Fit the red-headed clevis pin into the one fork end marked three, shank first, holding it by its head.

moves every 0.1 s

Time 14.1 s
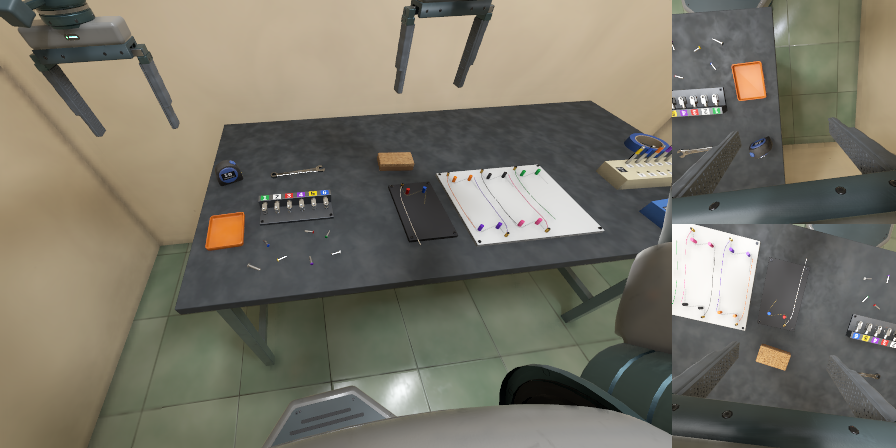C549 R548561400500600500402500479128e603508335 L399570373500600500402500479128e367514294

R500499499500500500487 L500499499
R496501496499503500500
R490504492497507499485
R482508487495512499500
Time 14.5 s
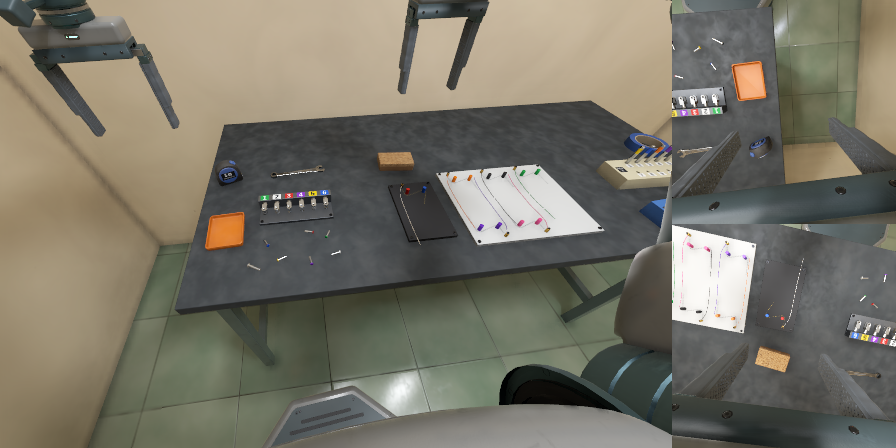C549 R547562399500600499402500482102e602508336 L399570373500600500402500479128e367514294

R475512482493517499488
R470516479491520500500
R467518477490522500487
R467519477490523501500
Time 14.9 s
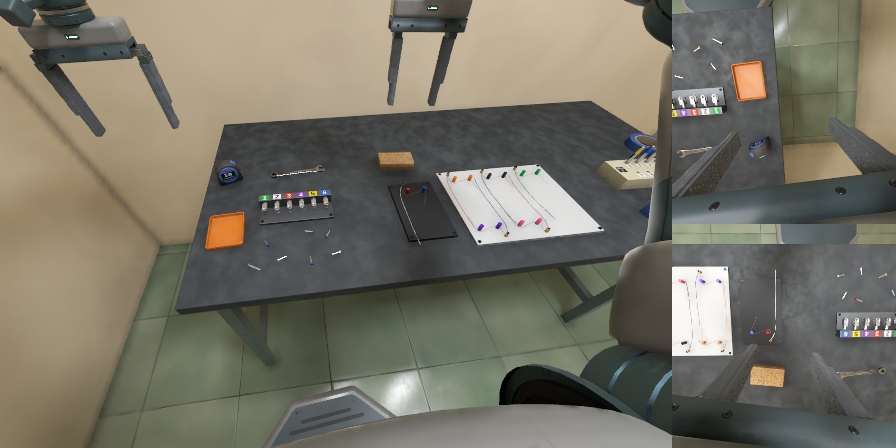C549 R539566393500599490400500502077e598509339 L399570373500600500402500479128e367514294

R466520477490523501487e483506510
R466522477490523502500e486508509
R467523477490523503487e489510509
R467523478491523504500e493512508
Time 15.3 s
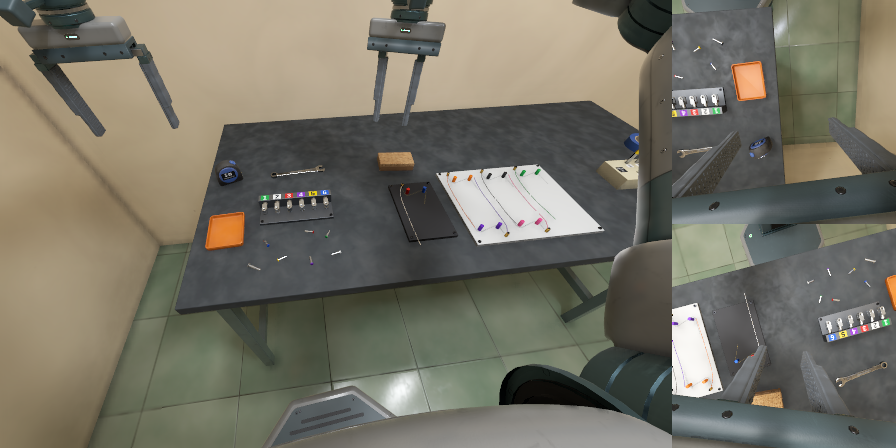C549 R528573386494598480404500528051e594510341 L399570373500600500402500479128e367514294

R467524478491523504487e495514508
R467525478491523505500e498515507
R468525478491522505487
R469526479491523506500
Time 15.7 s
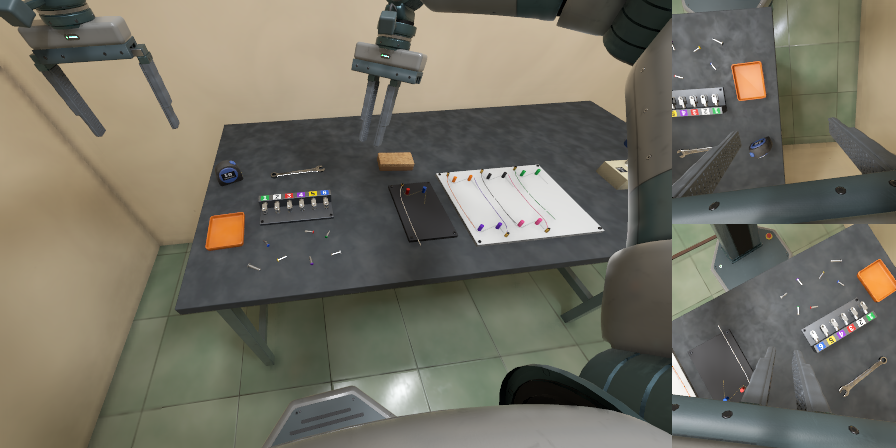C549 R517582380484595473414500551025e593514343 L399570373500600500402500479128e367514294

R469527479492523507500
R470527480492523507500
R470528481493523508500
R471527481493523508500e510517501
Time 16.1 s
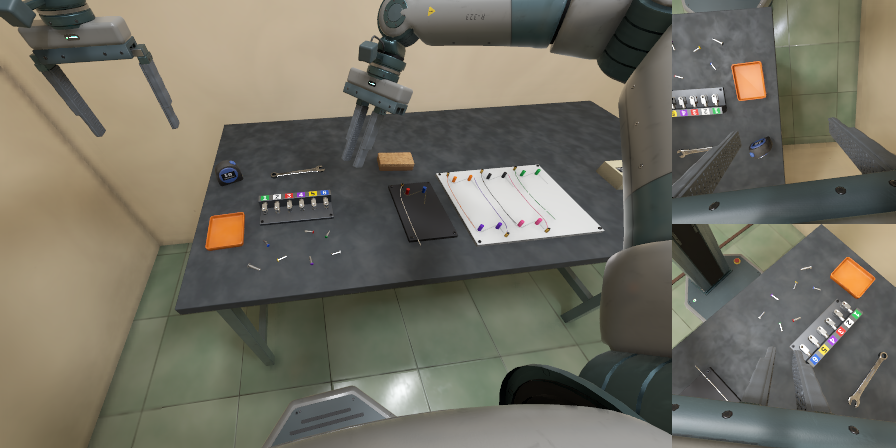C549 R506592373468590471432500573025e596520344 L399570373500600500402500479128e367514294

R472528481494523509500e512517500
R473528482494523509500e512516499
R474528483495523509500
R475529484495523509500
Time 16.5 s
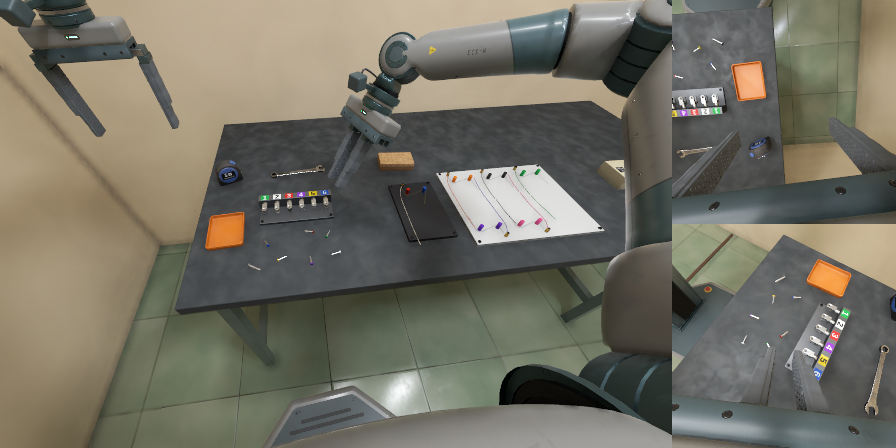C549 R497602367453585475453500588025e600524343 L399570373500600500402500479128e367514294

R476528484496523510500
R478528486497523510500
R479528486498523510500
R480528487498523511500
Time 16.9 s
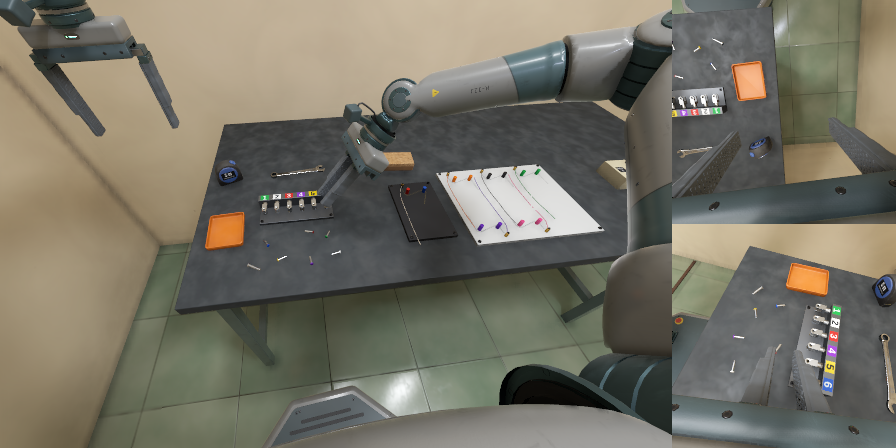C549 R489611363440579486477500597025e604529342 L399570373500600500402500479128e367514295

R481527488499523511500e497499501
R485524490499520510500e489489503
R488519491500516508500e483481504
R489513487499512508500e473477506
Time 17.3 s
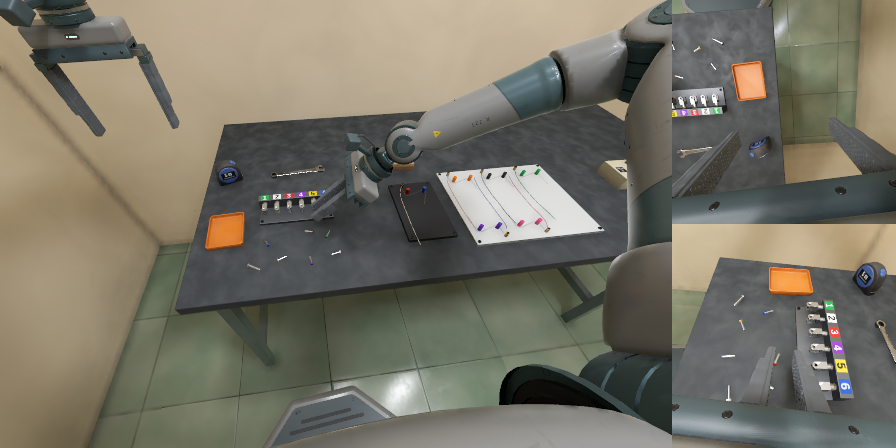C549 R485619361431572498497500600025e602526343 L399570373500600500402500479128e367514295

R489511487498510507500e463469507
R493509493500510505500e463470506
R496508499501509504500e475486505
R500509503502510502500e490502504
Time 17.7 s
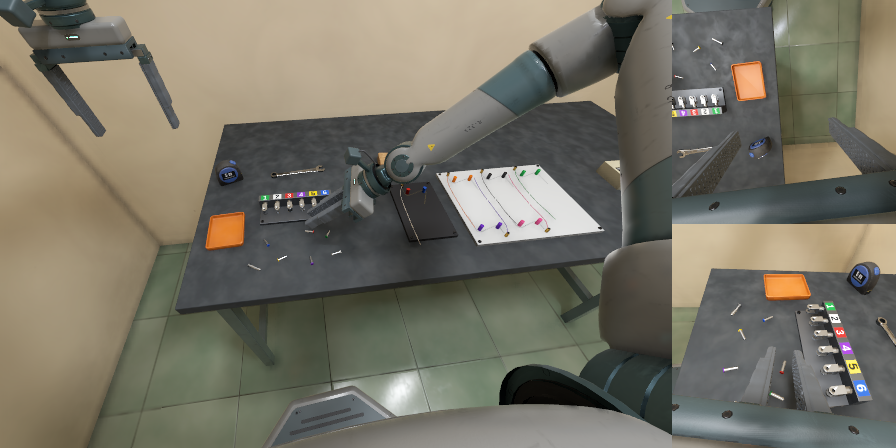C549 R482622358426567504507501600025e592517344 L399570373500600500402500479128e368514295

R501510503502509501500
R501510500501508501500
R500509499501508502500
R499508498501507503500
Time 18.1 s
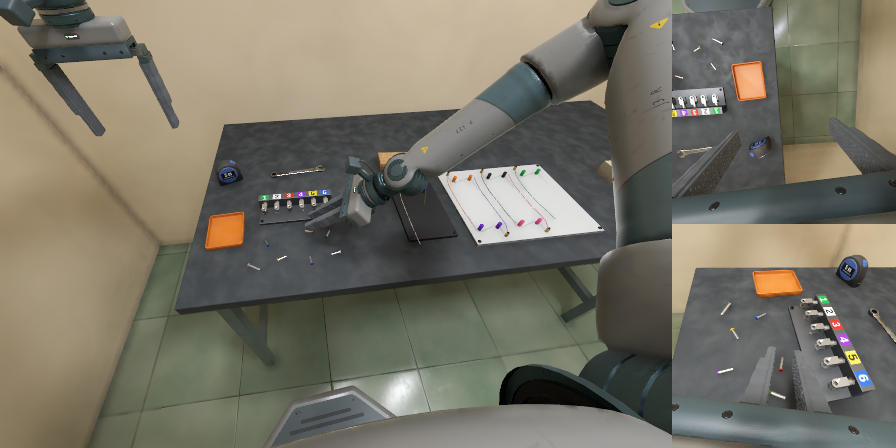C549 R482625359426566512516500599025e591519346 L399570373500600500402500479128e367514295

R499506498501506502500
hold
hold
hold
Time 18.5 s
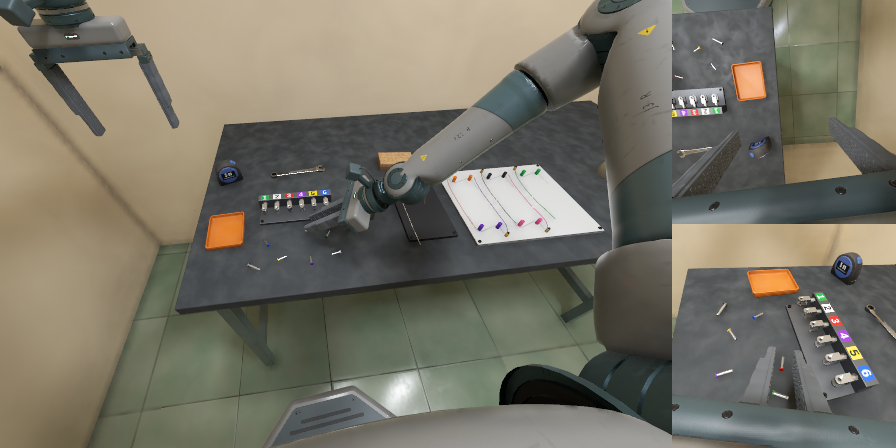C549 R482626358425564517521500598025e590521346 L399570373500600500402500479128e367514295

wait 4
R499498498
hold
hold
hold
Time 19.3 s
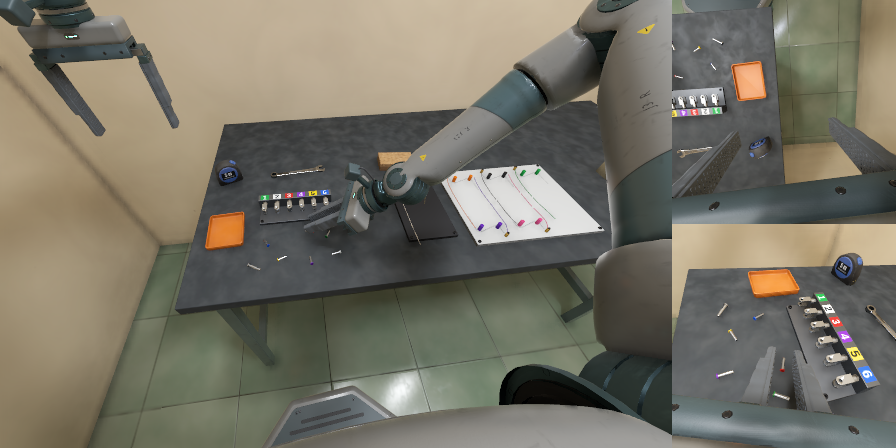C549 R481626358425564516521500598025e590520346 L399570373500600500402500479128e367514295

R501506500500501500500
R502512500
R502515500
R501514500500501501497
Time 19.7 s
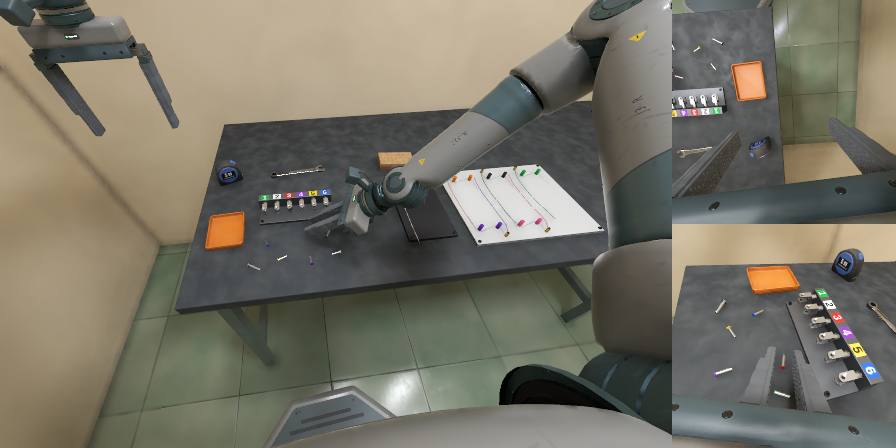C549 R482629358426565517522500598025e589523347 L399570373500600500402500479128e367514295

R500510500500501501496
R500507500500501500497
hold
hold
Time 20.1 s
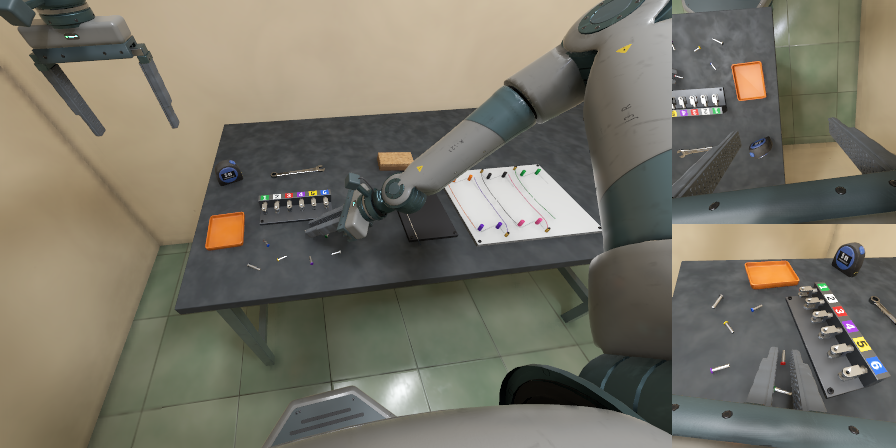C549 R481632358425564518523500597019e589526348 L399570373500600500402500479128e367514295

R501500499
R501500499500500500497
R501500499500500500496
R500500499500500500497
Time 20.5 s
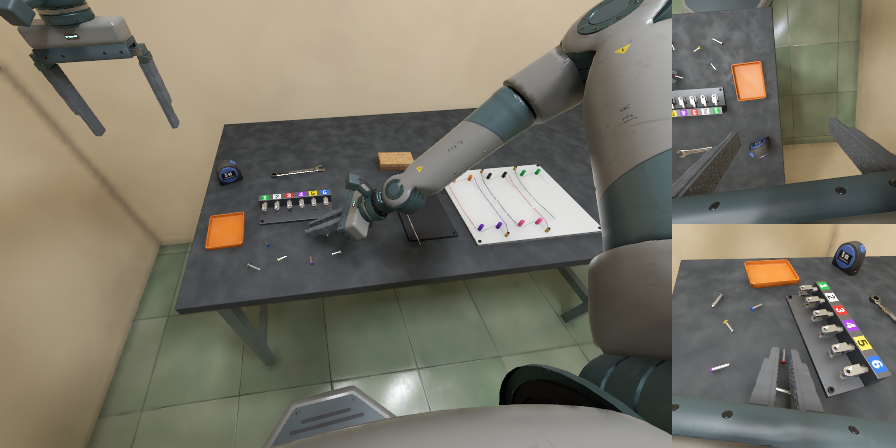C549 R482633358426564518523500597015e589526348 L399570373500600500402500479128e367514295

hold
R500499499500500500497
hold
R501499499500500500497
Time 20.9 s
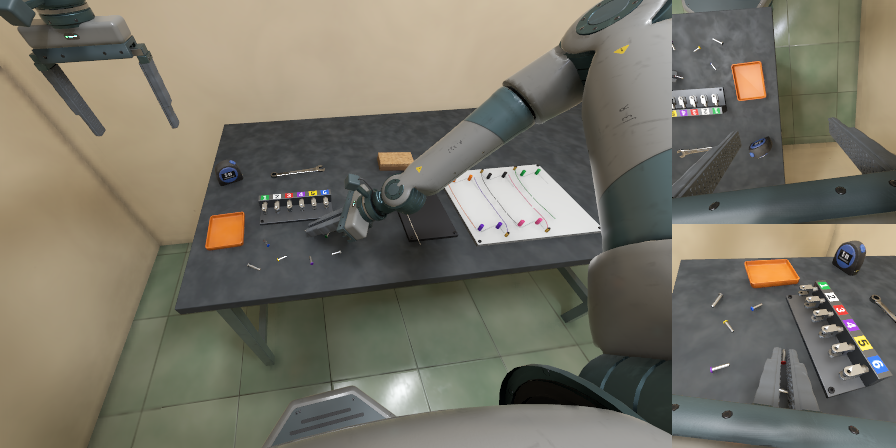C549 R482633358426564517523500597009e589526348 L399570373500600500402500479128e367514295

hold
hold
R500499499
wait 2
R500495499500496498497
R500491499499492494500
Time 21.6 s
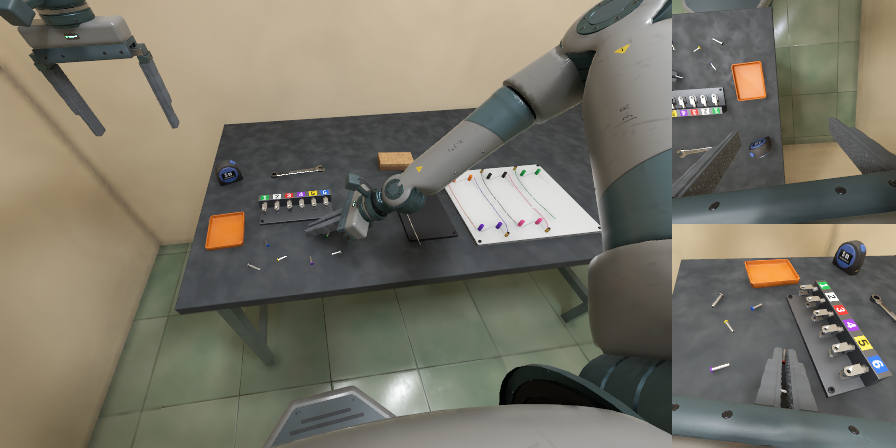C549 R482633358426565517523500597007e589526348 L399570373500600500402500479128e367514295

R499486499499487490500
R498483499498484488500
R497483500499484488500
R498485500499485488500
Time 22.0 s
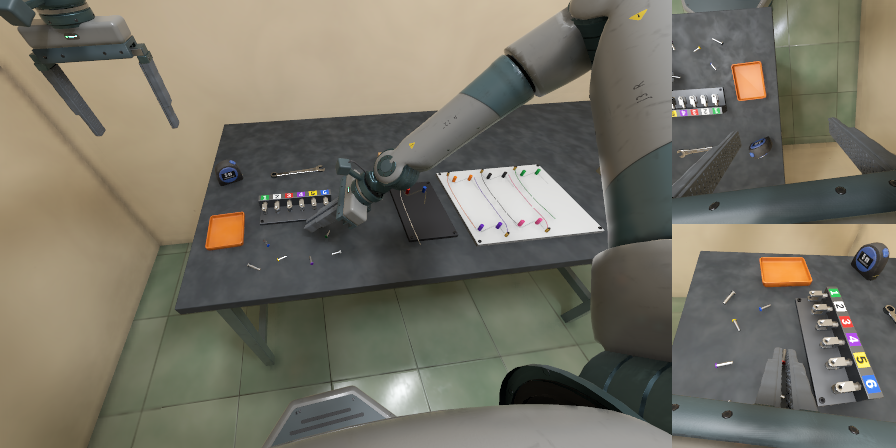C549 R481628358432573505507500600007e583515347 L399570373500600500402500479128e367514295

R498487500500486489500
R498487501501486489500e479482498
R497486501501484487500
R496485502502482486500
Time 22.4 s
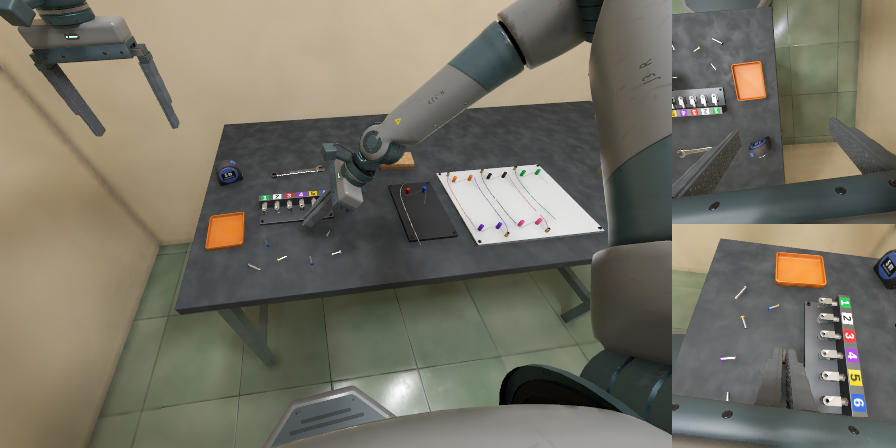C549 R480625359440580496493500600007e576508345 L399570373500600500402500479128e367514295

R495485503502480485500e471489500
R494486503503480485500e473496502
R494487504504480485500e476502504
R494488504505480485500e477507506
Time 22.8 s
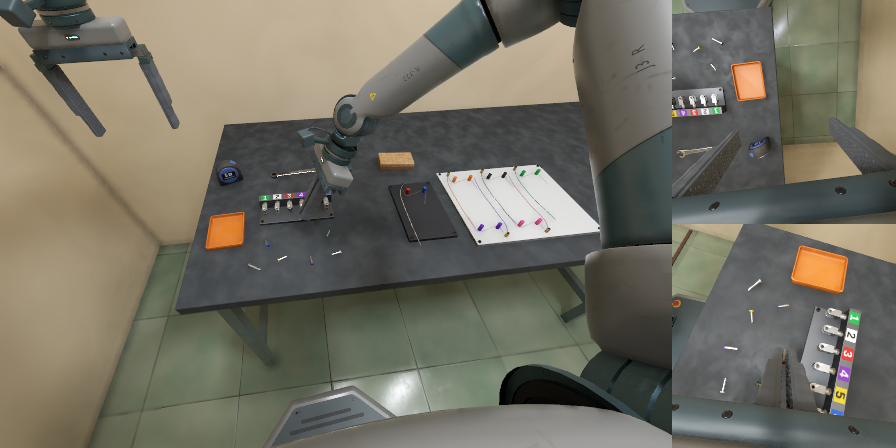C549 R478620360458590486469500595007e568505345 L399570373500600500402500479128e368514295

R494489505506480485500e477511507
R494490506507480486500e477515508
R494492506508480486500e475512506
R493492506509480487500e473511505
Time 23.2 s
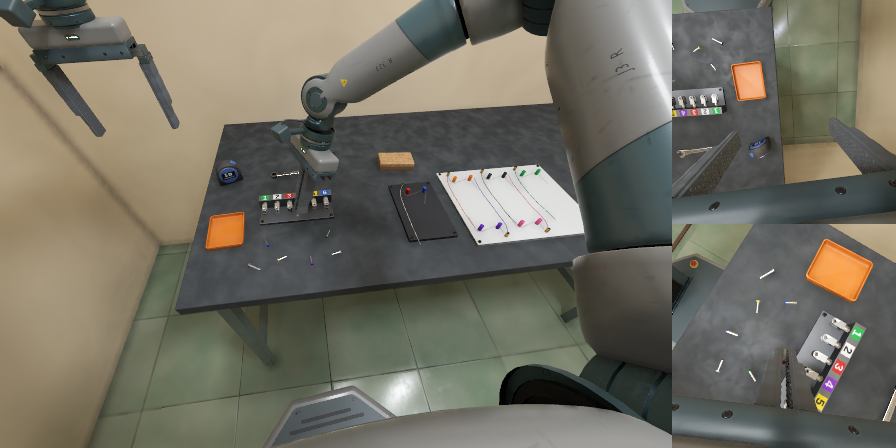C549 R476617362476596485448501585007e561507347 L399570373500600500402500479128e367514294

R493493506509481487500e471509504
R493493506510481488500
R493494507511480488500
R493495506511480489500
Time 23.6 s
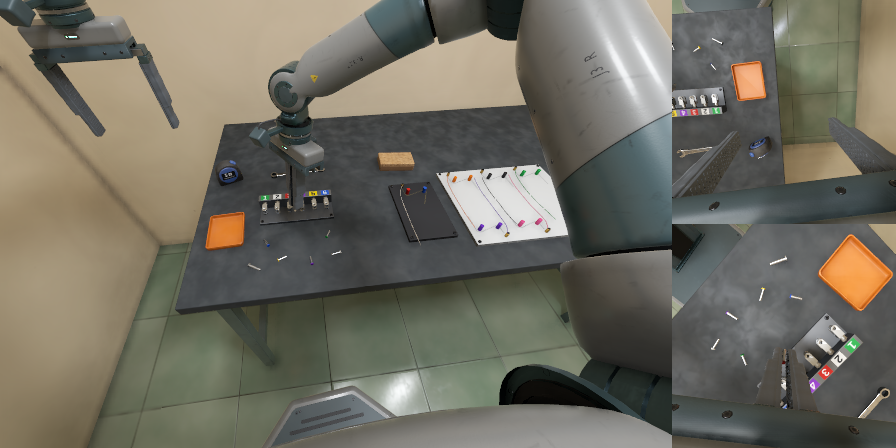C549 R474615364493599492431501572007e551508347 L399570373500600500402500479128e368514294

R493496506512480490500
R494497506512480490500
R495498506513480491500
R495499506513480491500
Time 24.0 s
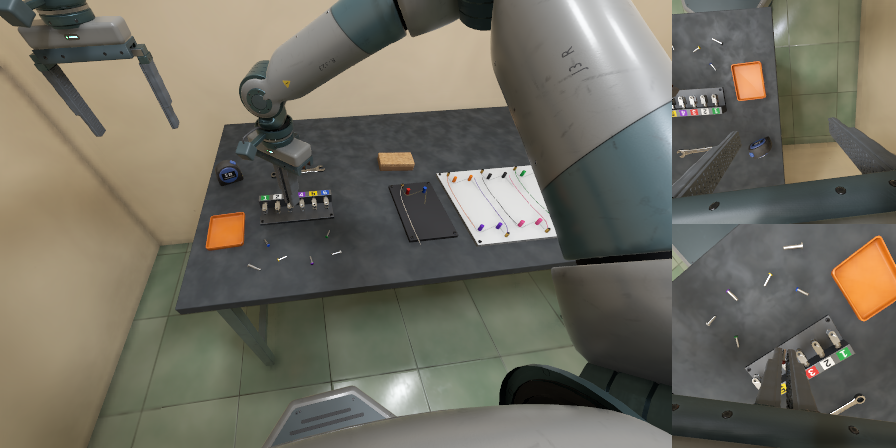C549 R471614366504600505416501555007e541505345 L399570373500600500402500479128e368514294

R495499506514480492500
R495500506514480493500e482499496
R496500506514480494500e486500497
R496502505514480495500
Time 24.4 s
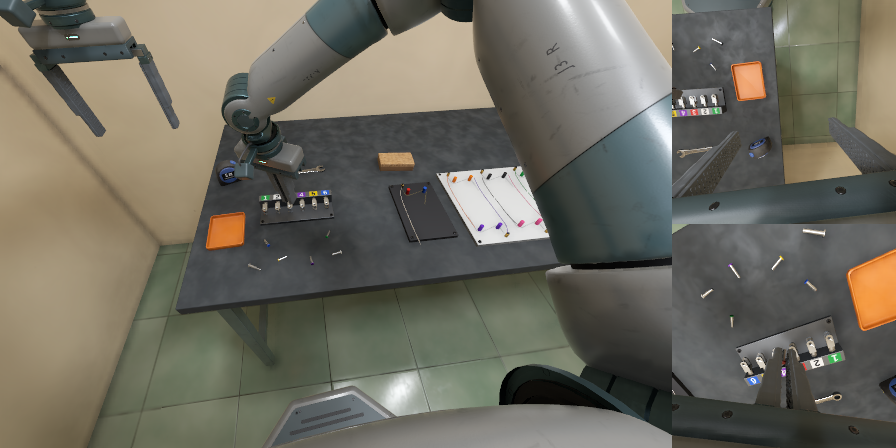C549 R470615368510597521406502535007e534503342 L399570373500600500402500479128e368514295

R497502505515480496500e488499496 L502499499
R497503504516480497500e494504500
R497503504516480497500e497505502
R498504503515480498500e502510506
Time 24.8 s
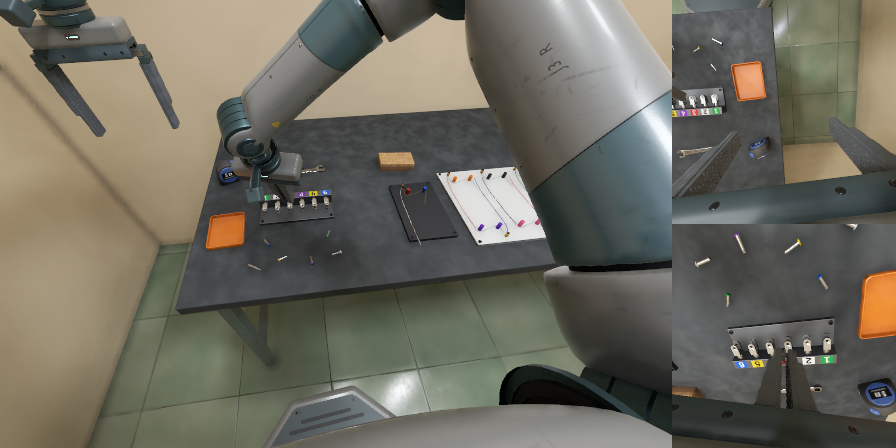C549 R468616370507592539401502513007e532502342 L399570373500600500402500479128e368514295

R499505503515480499500e505514508
R500506502514481500500e507513508
R500505501513483501500
R500505500510488501500
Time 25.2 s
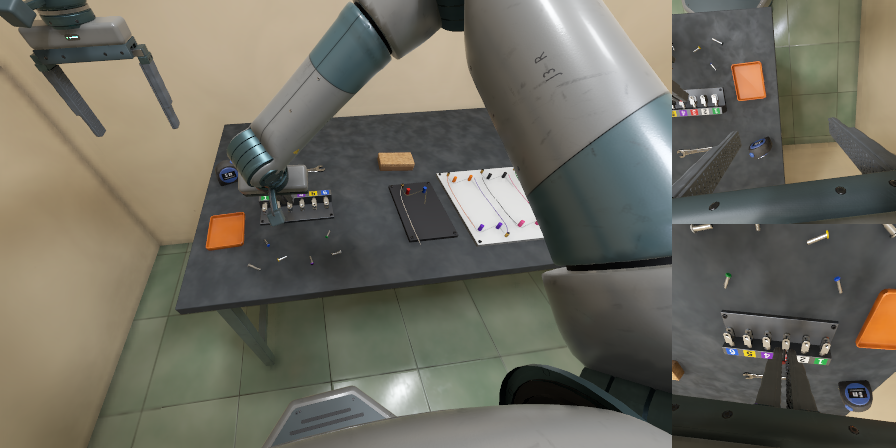C549 R468618371498584554400502493007e533505343 L399570373500600500402500479128e368514295

R500506499e503514507
R500507499e505518509
R501506499e507519510
Re505515507
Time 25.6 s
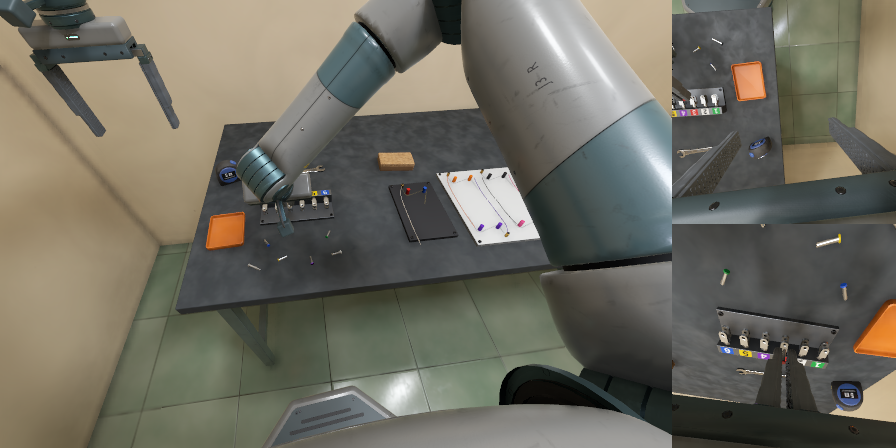C549 R468620371494581558401502487007e535509346 L399570373500600500402500479128e368514295

hold
hold
hold
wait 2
R501500500
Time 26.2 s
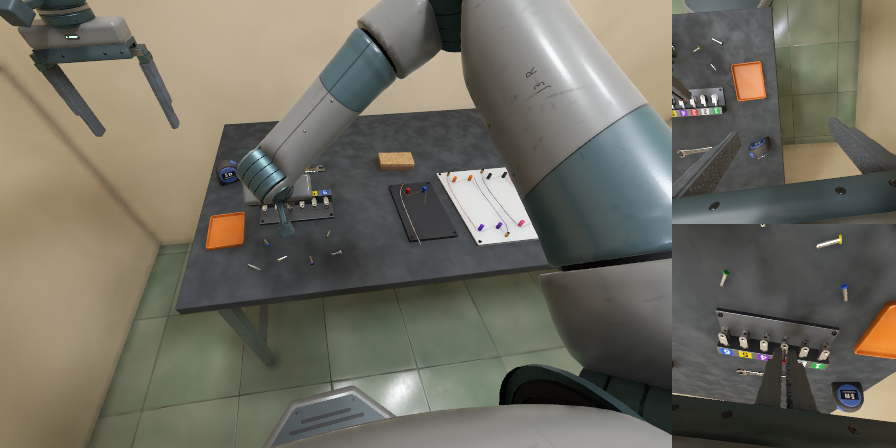C549 R468620371494581558401502487007e535511347 L399570373500600500402500479128e368514295

R502500500
hold
R502499499
hold
hold
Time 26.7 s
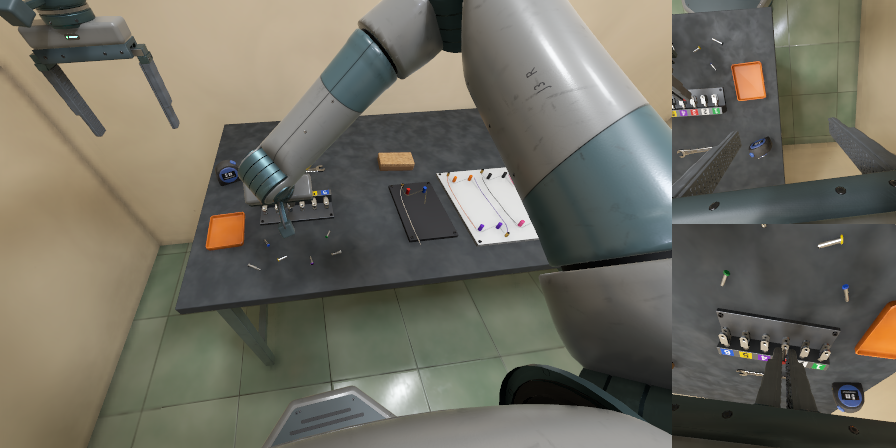C549 R468621371494581558401502487007e536511347 L399570373500600500402500479128e368514295

R501501499
R501502499
R501503499
R501503499
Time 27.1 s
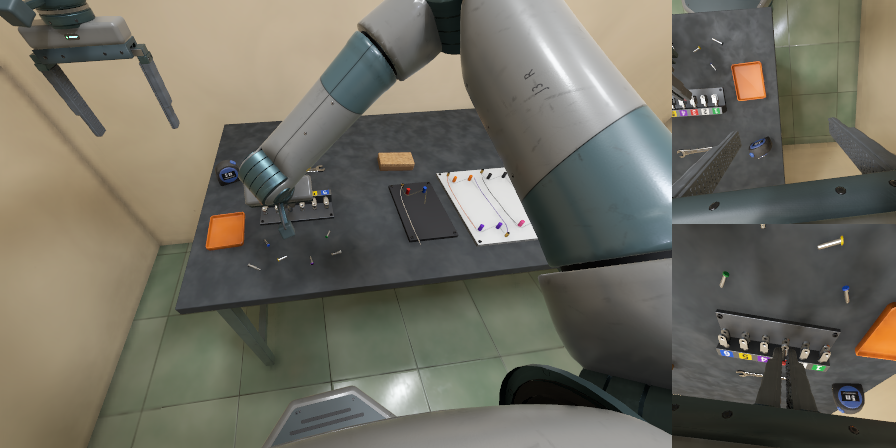C549 R468621371494581558401502487007e536512347 L399570373500600500402500479128e368514295

R501503499
R501503499
R501502499
hold
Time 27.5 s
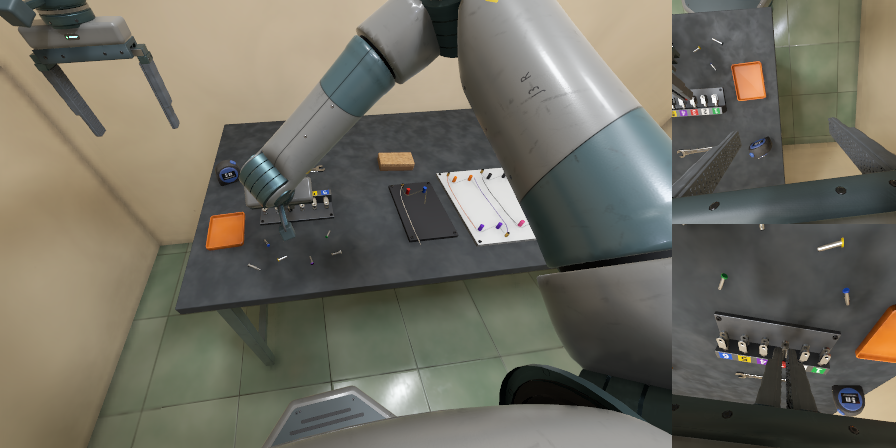C549 R468623371494581558401502487007e535513347 L399570373500600500402500479128e368514295

hold
hold
R501502499
R501505499
R501507499
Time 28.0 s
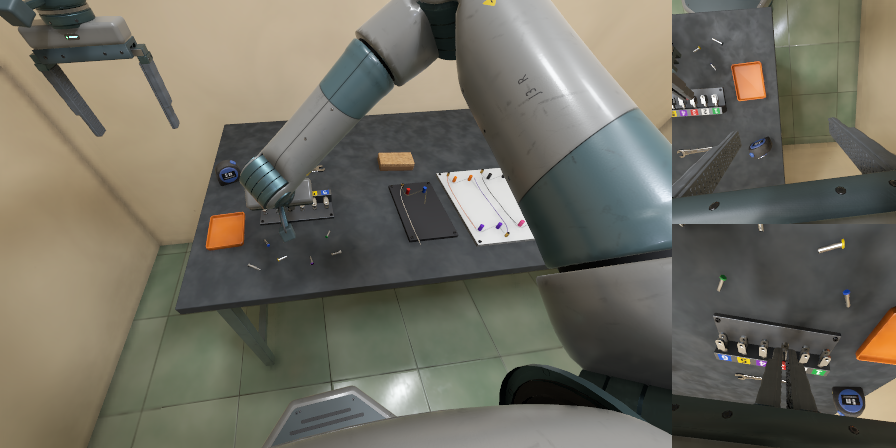C549 R468624371494581558401502487007e535513347 L399570373500600500402500479128e368514295

R501507499
R501505499
hold
R502501499496500500500
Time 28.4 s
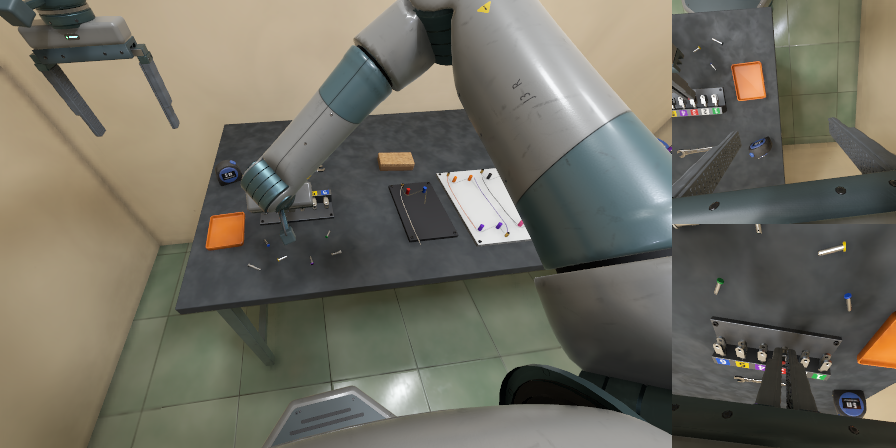C549 R468626371494581558401502487007e534515348 L399570373500600500402500479128e368514295

R502500498492500499500
R502500498486500498500
R502500498481500498500
R502500498478500498500
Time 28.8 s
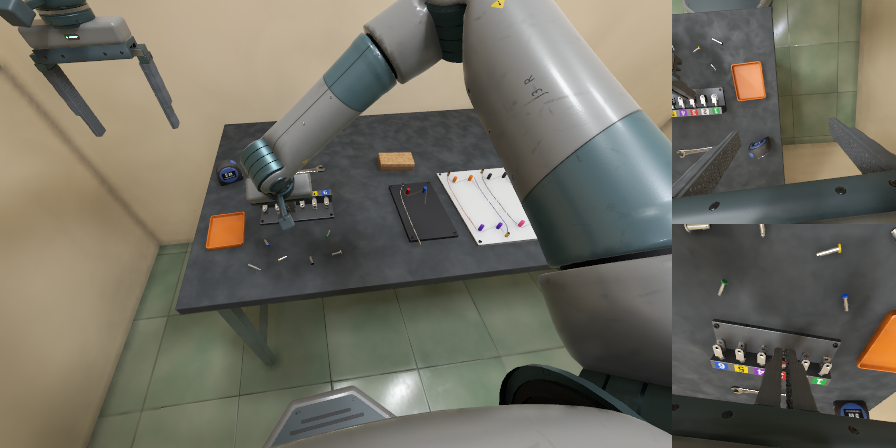C549 R468626371496588547401503487007e538515348 L399570373500600500402500479128e368514294

R502499498476500498500
R501499498476500498500
R501499498476500499500
R501499498478500499500
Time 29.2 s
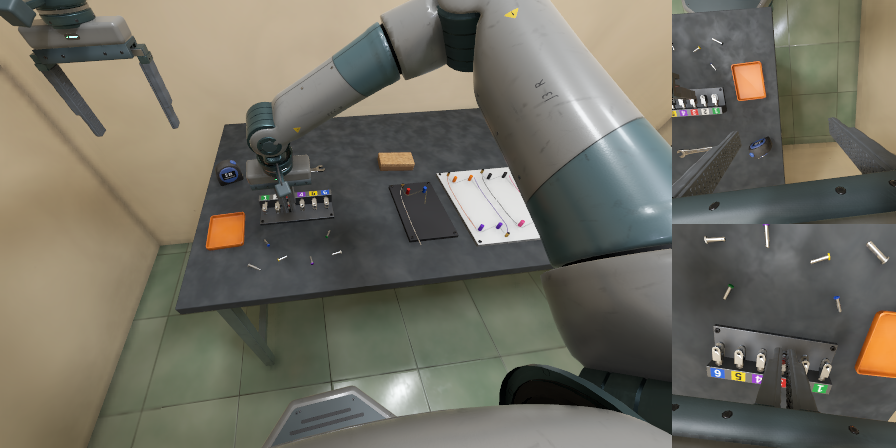C549 R468626371498598519401501486007e543518350 L399570373500600500402500479128e368514294

R501499498481500499500e505519506
R501499498487500499500
R501499498
hold
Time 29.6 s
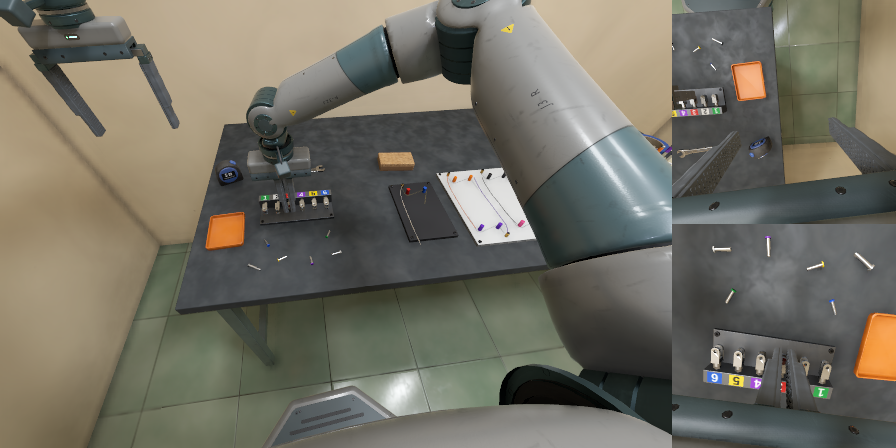C549 R468626370499600505401500486007e545523352 L399570373500600500402500479128e368514294

hold
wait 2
R501499498500500500512
hold
hold
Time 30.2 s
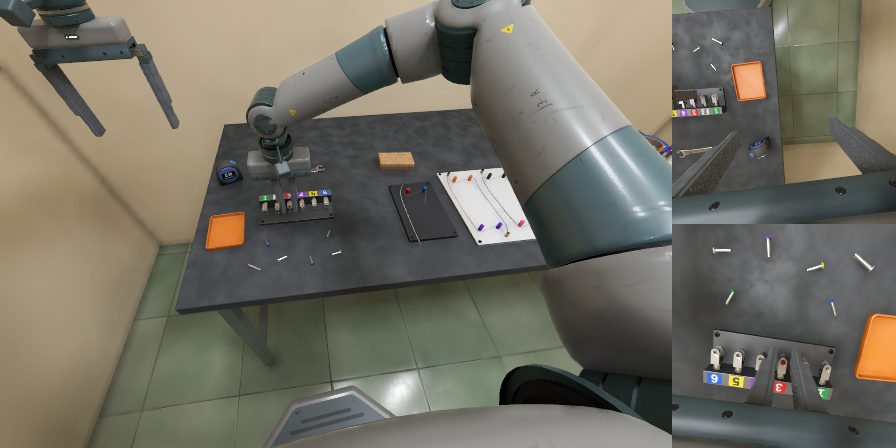C549 R468626370499600504401500486019e545523352 L399570373500600500402500479128e368514294

hold
R501496500501500500507
R501490500
R501478500501500500513
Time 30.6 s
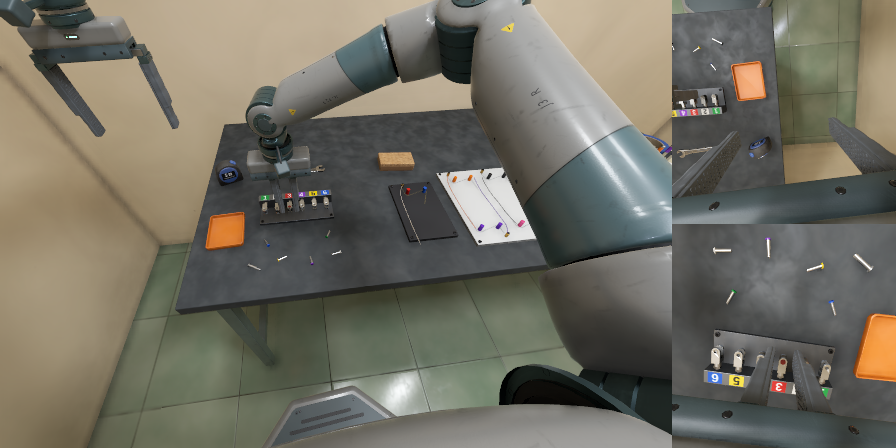C549 R468625370500600505401500486026e545522352 L399570373500600500402500479128e368514294

R501463500
R502452499500500500512
R502448499
R502453499500500500507
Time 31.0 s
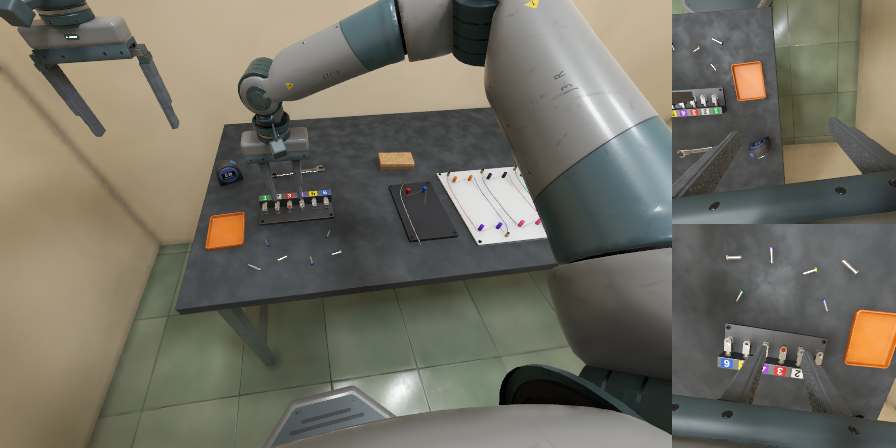C549 R468614370499600505401500486051e547515350 L399570373500600500402500479128e368514294

R501463499
R501475499
R501486499
R501493499
